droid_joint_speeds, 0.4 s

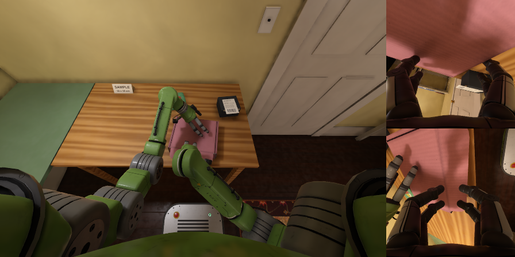R joints -52 -37 55 102 115 123 13, 368 21 111, 49 2 -87, -86 20 -47, 27, tips 18 -19 147, 18 24 146, -18 21 147, -18 -21 147. L joints -11 15 27 66 78 -123 -101, 553 -40 85, -2 -58 -81, 96 23 -18, 120, tips 19 68 147, 18 -68 146, -18 -68 147, -18 68 146. Torso joints 707. Base. Head 0 57. Camera 102 0 740, 54 0 -84, 0 -100 0

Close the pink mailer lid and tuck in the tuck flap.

[-0.03, 0.00, 0.02, -0.05, -0.01, 0.09, -0.04, 0.90, 0.000, 0.015, 0.000, 0.000, -0.014, 0.000, 0.000, -0.014, 0.000, 0.000, 0.014, 0.000, 0.00, -0.01, 0.00, 0.02, -0.02, 0.02, -0.02, 0.05, 0.000, 0.000, 0.000, 0.000, 0.000, 0.000, 0.000, 0.000, 0.000, 0.000, 0.000, 0.000, 0.000, 0.000, 0.000, 0.000, 0.00, 0.00]
